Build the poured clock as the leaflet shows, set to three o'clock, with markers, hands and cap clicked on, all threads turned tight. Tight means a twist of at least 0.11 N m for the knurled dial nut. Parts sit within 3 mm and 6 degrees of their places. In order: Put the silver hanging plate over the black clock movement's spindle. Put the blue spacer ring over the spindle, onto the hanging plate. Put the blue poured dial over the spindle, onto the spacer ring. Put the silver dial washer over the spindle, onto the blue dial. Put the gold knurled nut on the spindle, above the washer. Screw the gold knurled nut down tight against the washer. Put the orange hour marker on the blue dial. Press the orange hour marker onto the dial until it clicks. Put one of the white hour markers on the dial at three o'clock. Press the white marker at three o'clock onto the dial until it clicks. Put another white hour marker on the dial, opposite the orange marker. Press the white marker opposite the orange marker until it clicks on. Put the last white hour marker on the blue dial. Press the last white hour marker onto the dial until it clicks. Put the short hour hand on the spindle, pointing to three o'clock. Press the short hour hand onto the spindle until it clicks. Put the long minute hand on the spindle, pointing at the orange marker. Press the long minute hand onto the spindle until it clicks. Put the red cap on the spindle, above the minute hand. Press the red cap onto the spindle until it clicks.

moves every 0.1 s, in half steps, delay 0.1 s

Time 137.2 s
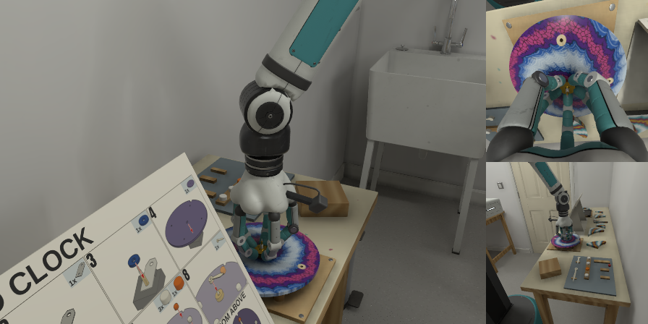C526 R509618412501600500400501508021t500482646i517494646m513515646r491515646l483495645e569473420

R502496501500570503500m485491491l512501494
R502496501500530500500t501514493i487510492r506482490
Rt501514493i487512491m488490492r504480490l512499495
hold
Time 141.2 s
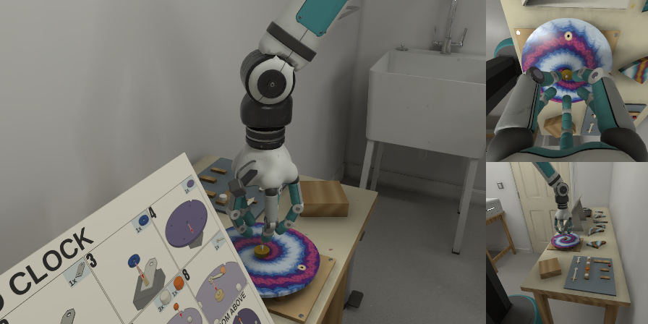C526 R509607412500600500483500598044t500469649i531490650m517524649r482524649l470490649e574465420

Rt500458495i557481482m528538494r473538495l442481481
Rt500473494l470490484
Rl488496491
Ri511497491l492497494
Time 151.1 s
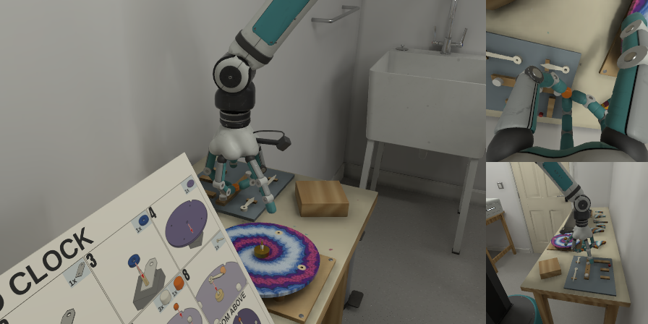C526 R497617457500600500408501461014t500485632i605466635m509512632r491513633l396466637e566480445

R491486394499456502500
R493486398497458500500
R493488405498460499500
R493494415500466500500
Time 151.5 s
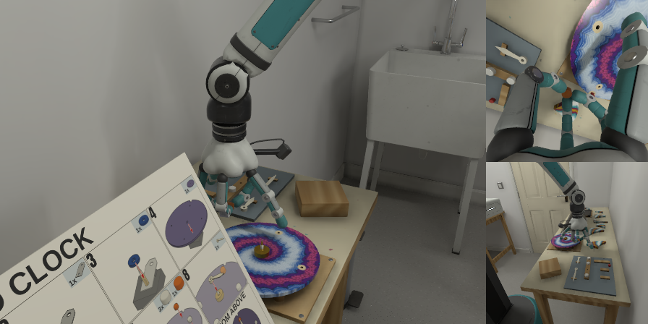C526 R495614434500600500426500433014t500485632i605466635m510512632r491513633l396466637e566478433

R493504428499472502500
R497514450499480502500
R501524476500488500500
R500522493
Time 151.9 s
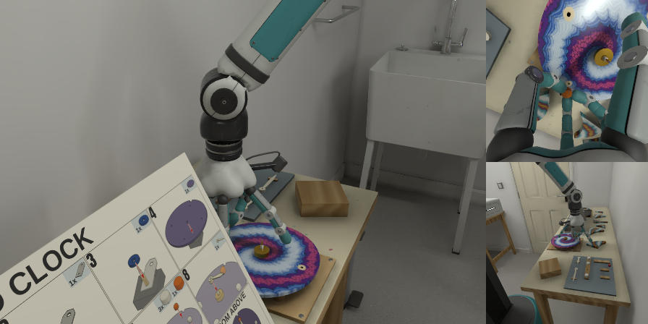C526 R493616421500600501440500420014t500485632i605466635m510512632r491513633l396466637e565480425

R503512500
R503500500
hold
hold
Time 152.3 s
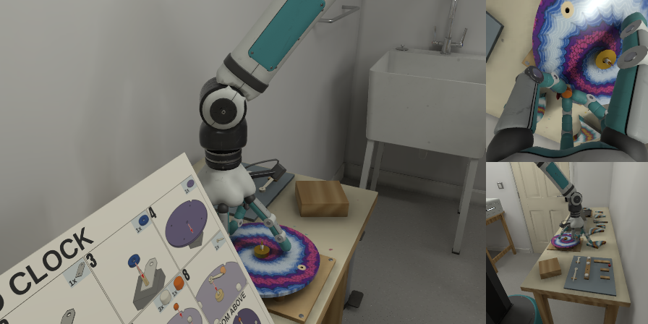C526 R493619420500600501440501420014t500485632i605466635m510512632r491513633l396466637e563482424

Rm499499499r500499500
hold
hold
hold
hold
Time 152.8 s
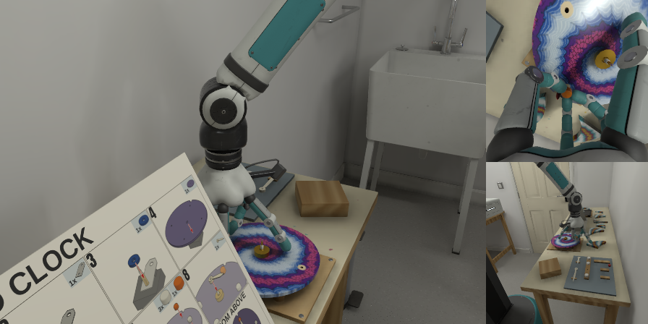C526 R493619420500600501440501420014t500485632i605466635m509512632r491513633l396466637e563482424

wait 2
R502498501
R502504501
R503508502
R503510502
R502508501
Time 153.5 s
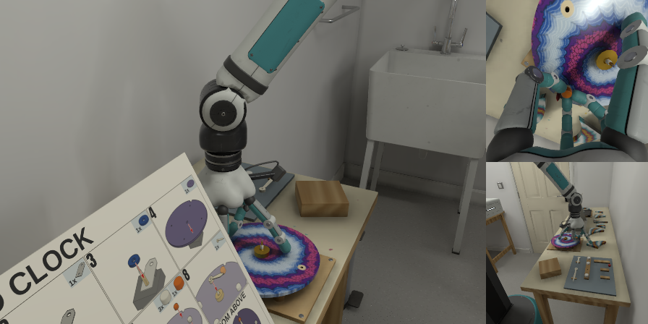C526 R493620420500600501440501420014t500485632i605466635m509512632r491513633l396466637e563483424

R503504500
hold
hold
hold
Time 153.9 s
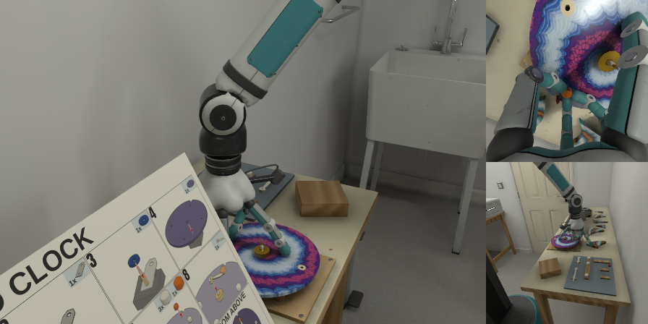C526 R493622420500600500440501420014t500485632i605465635m509512632r491513633l396466637e562484424

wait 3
Rl498499498
Rt500499500m500499500r500499500l499500500
Rm500501500r500501500
Rt500499500m501501500r499501500
Rt500499500m501502500r499502500
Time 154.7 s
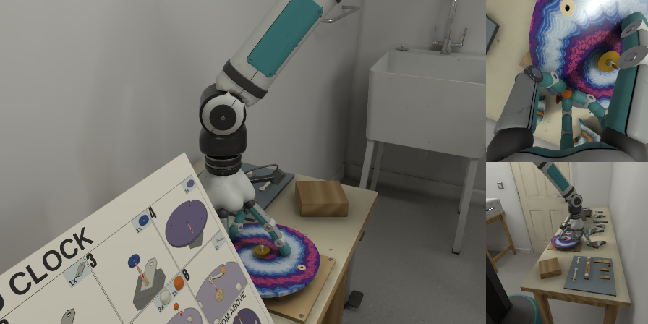C526 R493622420500600500440501420015t500484632i605465635m509512632r491513633l396466637e562484424

Rt500498500l501500501
Rt500498500m502502500r498502500l502500502
R502498501t500498500l502500501
Rm501501500l499500500
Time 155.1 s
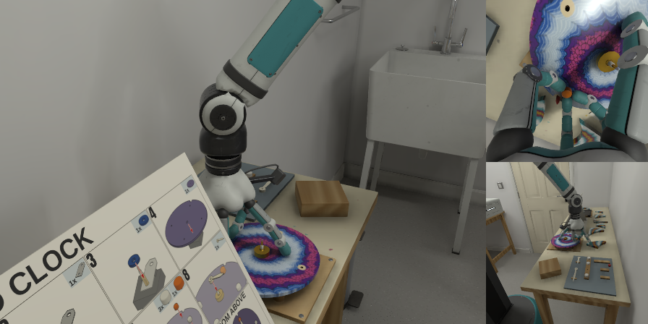C526 R493622420500600500440501420020t500482632i605465635m511514632r489515633l397466637e562484424

Rl499500500
R503488500l498500499
R503470500
R503466502i502499499r500501500l497499498
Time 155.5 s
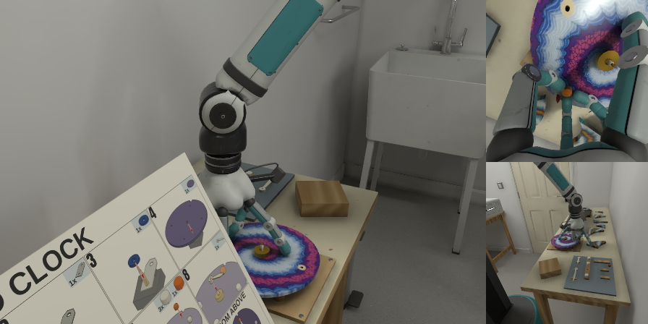C526 R493620420500600500440501420021t500481632i605465635m511514632r488515633l396466637e563483424

R503480502i505499497m500501500l495498496
Rt500499500i505499496l494498495
Ri504499497m500501501
Ri502499498l496499496
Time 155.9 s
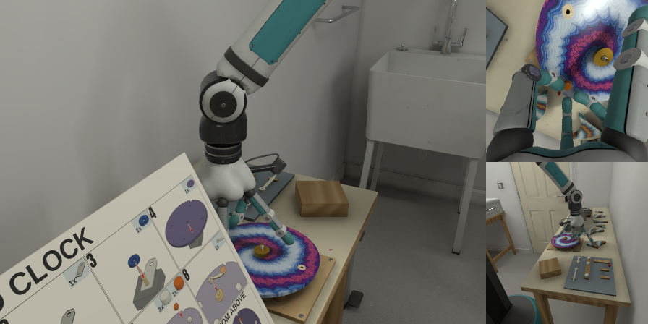C526 R493617420500600501440501420023t500481632i610464632m511515632r488516633l391465633e564480424

Ri504499496r500500499l497499497
Ri503499497
Rl496499496
Ri503499497
hold
hold
Ri502499498
hold
Ri501500499
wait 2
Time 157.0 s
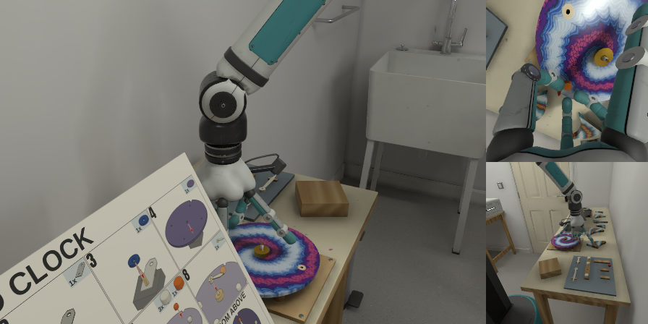C526 R493617420500600501440501420023t500480632i613463629m511516633r489516632l389465631e564480424

Rt500503501m498497500r502497501l498499498
R503498500t500504501m497496500r503496501
R503500500t500505500m497496500r503496500
Rt500505500m497496500r503495500
Rt500505500m497496500r503495500l498499498
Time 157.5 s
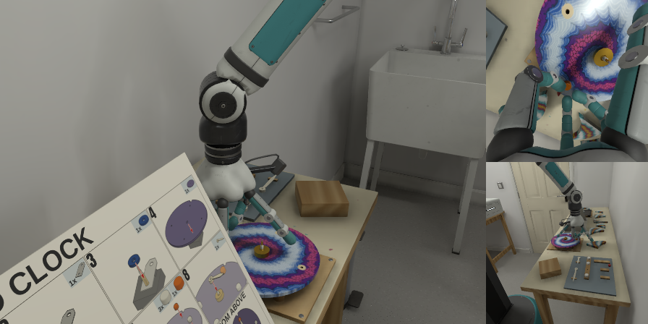C526 R493617420500600501440501420016t500484633i613464629m509512633r491513633l389464631e564481424

Rt500505500m497496500r503495500
Rt500505500m497495499r504495499
Rt500505500m496495500r504495500
Rt500505500m495495501r505495501
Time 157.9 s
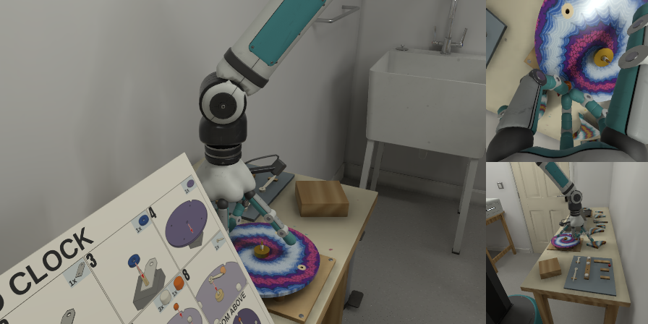C526 R493617420500600501440501420004t500490633i613464629m507508633r493508634l388464630e564481424

Rt500502499i499500501m497499498r503498498
Rt500507495i496501503m494495494r506494494l501500501
R502500501t500504497i494502505m496497496r505497496l507502506
R502504501t500503498i494502505l506502505
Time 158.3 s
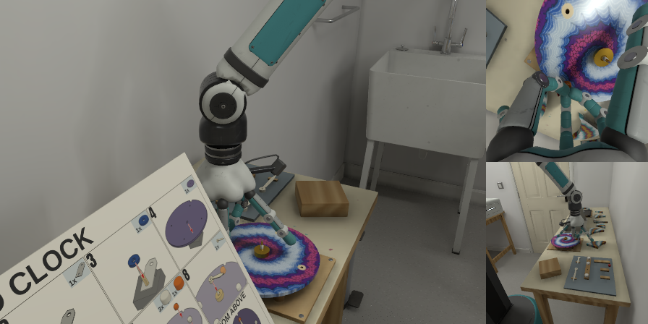C526 R493617420500600501440501420000t500494633i612464630m506505634r494505635l388464630e564481424

R503510502i494502505
R503514502i494502504r504497497l502501502
R503516500i495502504l503501502
R504522501i497501502
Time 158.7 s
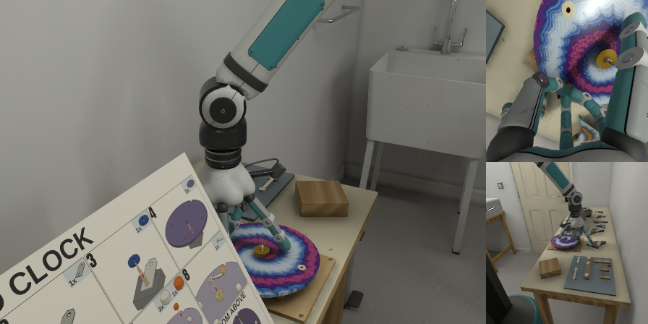C526 R493619420500600500440500420000t500494633i604466636m507505634r494505634l394466635e563482424

R504528501t500502498m496499498l501500500
R506530502t500507495m494495495r506495496l501500501
Rt500512491i497501502m491492492r509492492l504501502
R509522502t500514490i494502504m489491491r510490491l506502504
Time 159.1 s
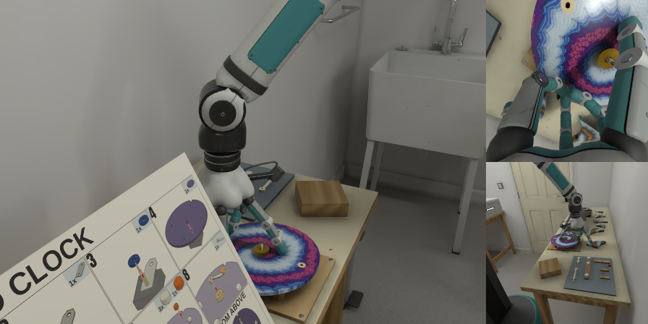C526 R492620420499600500440500420000t500493631i603467637m507504632r495503632l396466637e563484424

R509514502l506502504
R509504502i493502504l507502504
R509496502i493502504l507502504
R508494503i493502504
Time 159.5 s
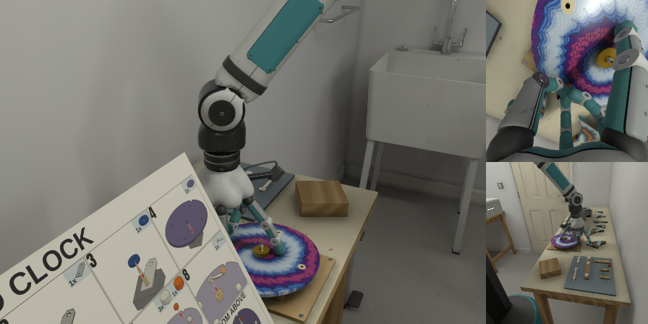C526 R493620420500600500440500420000t500495632i598468640m506503632r495503632l403468641e563483424

Ri494502503l505502502
R504496501
Ri497501502
Ri498501501l501500501
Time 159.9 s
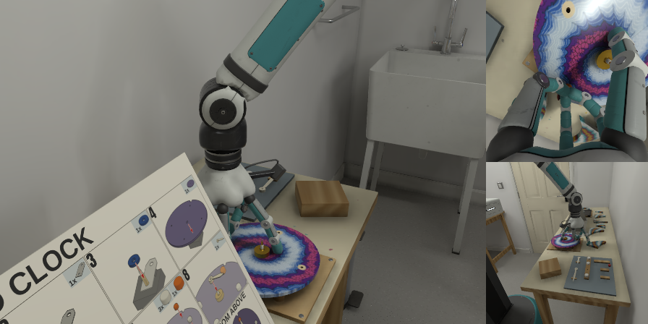C526 R493619420500600500440501420000t500495633i591470644m506503632r495504633l411471645e563482424

Ri498501501
hold
Rt500507492i504499498m493496493r506495493l494498497
Rt500494497i510497494m501506498r499506497l487496492
Rt500486500i513496492m505513500r494513499l478493485
Rt500486501i518494488m506513501r494513500
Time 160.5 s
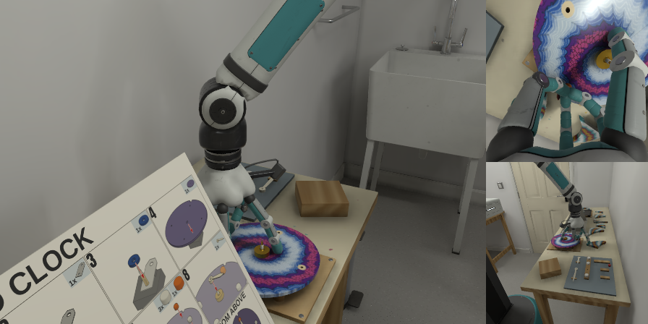C526 R493619420500600500440501420000t500493631i594470643m506504631r494504632l406469643e563482424

Ri514495490
Ri509497493m502504501l495499496
Ri503499497r499501501
R503496500
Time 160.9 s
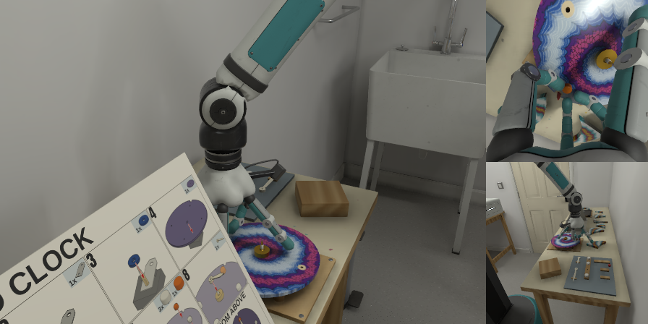C526 R493619420500600501440501420025t500480632i612464630m512516632r488517632l387463629e563482424

R503494500t500501500
R502490501i502499498m500499500r500499500
R503486502i503499497
R503486502
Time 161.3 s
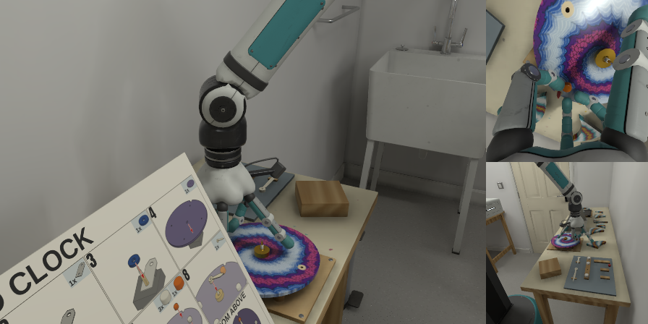C526 R493618420500600501440501420024t500480632i611464631m512516632r488516633l388464630e564482424

R503490500
hold
hold
hold
hold
